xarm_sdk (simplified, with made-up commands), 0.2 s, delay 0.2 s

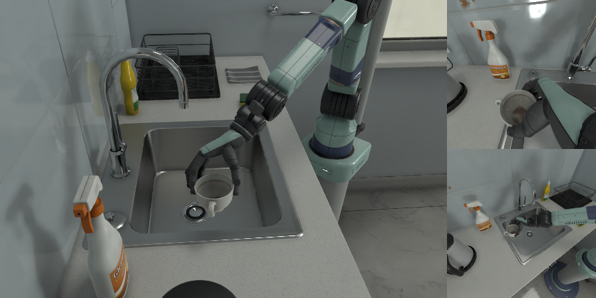R 676 3 1019, 51 40 -77, 61 -79 0, 76, tips 16 -1 124, 21 92 125, 4 90 125, -12 84 122, -27 85 109. Camera 1134 420 1566, -62 -53 -58, -65 76 0
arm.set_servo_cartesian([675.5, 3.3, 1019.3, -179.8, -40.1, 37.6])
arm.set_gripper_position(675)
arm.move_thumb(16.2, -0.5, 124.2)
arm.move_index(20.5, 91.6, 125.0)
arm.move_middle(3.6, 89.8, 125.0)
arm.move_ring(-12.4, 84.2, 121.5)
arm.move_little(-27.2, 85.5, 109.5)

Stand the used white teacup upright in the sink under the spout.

arm.set_servo_cartesian([620.2, -88.9, 986.5, -179.8, -40.1, 38.6])
arm.set_gripper_position(542)
arm.move_thumb(16.2, 21.5, 125.2)
arm.move_index(21.1, 76.7, 125.1)
arm.move_middle(3.9, 81.3, 124.2)
arm.move_little(-27.2, 85.5, 109.4)
